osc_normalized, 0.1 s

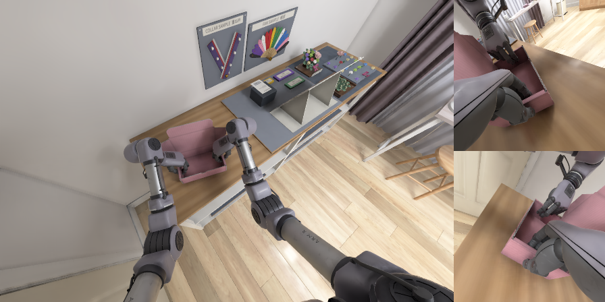R 546 -105 815, -3 1 -100, 5 100 1, 4, tips 13 37 124, 21 56 123, 5 56 123, -12 43 56, -28 40 51. L 540 105 817, -12 7 -99, -7 100 8, 4, tips 11 -38 124, 21 -57 124, 5 -58 124, -12 -44 56, -28 -41 50. Base. Camera 222 -21 1490, 46 -15 -87, -32 -95 0

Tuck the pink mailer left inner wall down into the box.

[0.000, 0.000, 0.000, 0.000, 0.000, 0.000, 1.00, 0.008, 0.029, -0.021, 0.000, -0.013, -0.009, 0.000, -0.014, -0.012, 0.000, 0.000, 0.000, 0.000, 0.000, 0.000, 0.000, 0.000, 0.000, 0.000, 0.000, 0.000, 1.00, 0.000, 0.000, 0.000, 0.000, 0.000, 0.000, 0.000, 0.000, 0.000, 0.000, 0.000, 0.000, 0.000, 0.000, 0.000, 0.002, -0.010, 0.004]
